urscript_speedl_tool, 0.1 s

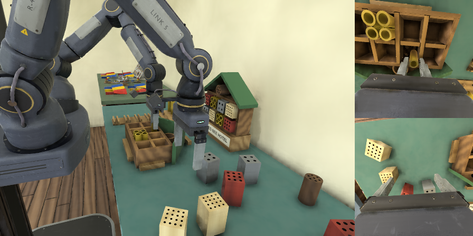R 36 265 456, 0 100 0, -37 -1 93, 110. L -86 336 799, 0 100 0, -37 0 93, 29. Base. Camera 1201, 2 35 94, 100 -4 0

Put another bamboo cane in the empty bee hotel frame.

speedl(in_tool([0.000, 0.000, 0.000, 0.00, 0.00, 0.00]), a=5) # right
rq_move(0) # right
speedl(in_tool([0.006, -0.005, -0.037, 0.00, 0.00, 0.00]), a=5) # left
rq_move(167) # left
set_base([0.000, 0.000, 0.00])
